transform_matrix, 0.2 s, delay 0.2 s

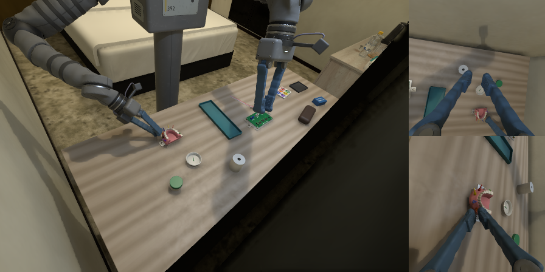R 449 -307 43, 45 56 -69, 67 30 68, 6. L 712 -123 306, 35 -20 -91, -1 -98 21, 22. Camera 896 -529 609, -45 49 -75, 60 79 16
right matrix: -0.595 0.665 0.452 0.449 0.768 0.305 0.563 -0.307 0.237 0.682 -0.692 0.043; gripper: 0.006
left matrix: 0.935 -0.009 0.355 0.712 0.066 -0.978 -0.199 -0.123 0.349 0.209 -0.914 0.306; gripper: 0.022

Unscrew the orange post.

right matrix: 0.211 0.865 0.456 0.442 0.686 -0.463 0.561 -0.306 0.697 0.195 -0.691 0.039; gripper: 0.008
left matrix: 0.935 -0.009 0.355 0.712 0.066 -0.978 -0.198 -0.123 0.349 0.209 -0.914 0.306
